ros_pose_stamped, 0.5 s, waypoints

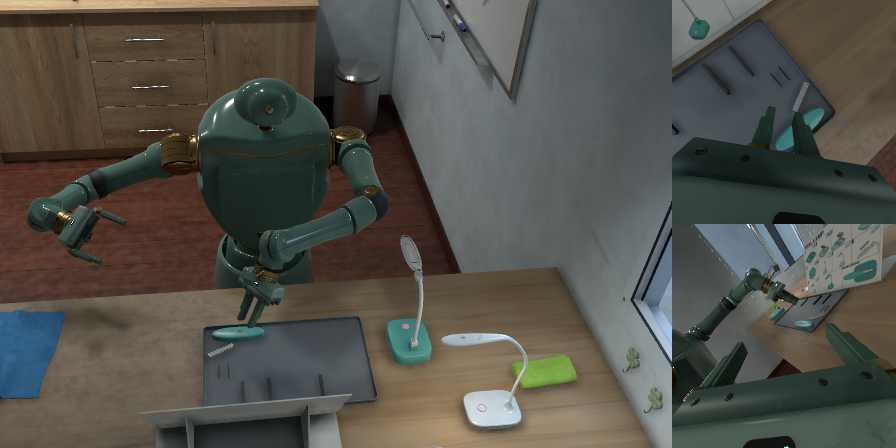R 405 -424 193, 52 85 -7, 77 -50 -40, 110. L 645 -85 115, 30 -40 -86, -79 -61 1, 25. Base. Camera 1945 -119 1494, -76 14 -63, 15 99 5
right_pose: {position: {x: 0.4049, y: -0.4242, z: 0.1928}, orientation: {x: -0.698, y: -0.222, z: -0.512, w: 0.449}}
right_gripper: {position: 0.1100}
left_pose: {position: {x: 0.6449, y: -0.0849, z: 0.1150}, orientation: {x: 0.868, y: -0.423, z: 0.232, w: 0.117}}
left_gripper: {position: 0.0250}
base: {forward: 0.0000, left: 0.0000, turn_left: 0.000}

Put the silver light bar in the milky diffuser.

right_pose: {position: {x: 0.4048, y: -0.4243, z: 0.1927}, orientation: {x: -0.697, y: -0.222, z: -0.512, w: 0.450}}
left_pose: {position: {x: 0.6456, y: -0.1440, z: 0.0532}, orientation: {x: 0.818, y: -0.511, z: 0.224, w: 0.141}}
base: {forward: -0.0001, left: 0.0000, turn_left: 0.000}
